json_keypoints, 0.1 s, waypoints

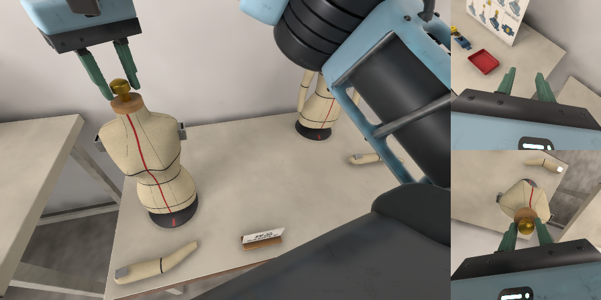R 525 30 443, 2 0 -100, -41 91 0, 37. L 546 416 362, 76 33 -56, 39 -92 -2, 42. Base. Head -22 48. Camera 189 -29 602, 62 -25 -74, -37 -93 0
{"right": {"points": [523.1, 29.3, 563.4, 537.0, 3.8, 443.5, 513.4, 55.7, 443.3]}, "left": {"points": [455.0, 375.7, 428.6, 558.3, 387.4, 361.2, 534.4, 444.3, 362.6]}, "base": [0.0, 0.0, 0.000], "head": [-0.380, 0.838]}

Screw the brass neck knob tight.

{"right": {"points": [522.7, 29.7, 562.9, 540.7, 6.1, 443.1, 508.9, 53.4, 442.6]}, "left": {"points": [454.7, 377.0, 429.1, 558.3, 387.7, 362.0, 534.3, 444.6, 362.4]}, "base": [0.0, 0.4, 0.000], "head": [-0.378, 0.839]}
